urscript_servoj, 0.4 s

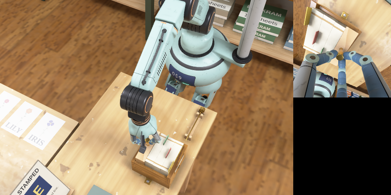R joints -12 31 74 3 73 94, 537 133 164, -10 5 -99, 12 -99 -6, 10, tips 0 -20 147, 9 5 146, -7 4 145. Torso joints 277. Base. Camera 961 444 1143, -47 -34 -81, -58 81 0
servoj([-0.2121, 0.5455, 1.2839, 0.0441, 1.2660, 1.6479])
rq_move(238)
set_thumb([0.000, -0.020, 0.147])
set_index([0.009, 0.005, 0.146])
set_middle([-0.007, 0.004, 0.145])
set_torso([0.277])
set_base([0.000, 0.000, 0.0000])

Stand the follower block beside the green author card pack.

servoj([-0.2122, 0.4882, 1.4534, 0.0378, 1.0738, 1.6481])
rq_move(255)
set_thumb([0.000, -0.003, 0.138])
set_index([-0.003, -0.010, 0.136])
set_middle([0.004, -0.005, 0.137])
